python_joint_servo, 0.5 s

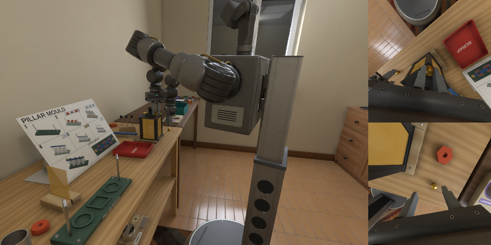R joints 98 27 -117 93 -64 3 -75, 563 -222 872, 5 3 -100, 77 -63 2, 59. L joints 110 -6 -111 81 -70 23 146, 523 -26 989, 0 0 -100, 53 85 0, 18. Torso joints 721. Base. Camera -134 827 1267, 46 -84 -30, -87 -49 2
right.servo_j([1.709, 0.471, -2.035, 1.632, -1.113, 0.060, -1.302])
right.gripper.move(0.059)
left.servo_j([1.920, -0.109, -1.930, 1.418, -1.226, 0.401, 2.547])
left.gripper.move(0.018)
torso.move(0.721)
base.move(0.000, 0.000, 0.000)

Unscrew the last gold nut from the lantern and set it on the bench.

right.servo_j([1.780, 0.572, -1.902, 2.068, -1.078, -0.263, -0.836])
right.gripper.move(0.064)
left.servo_j([1.961, 0.056, -1.919, 1.758, -1.181, 0.321, 2.381])
left.gripper.move(0.000)
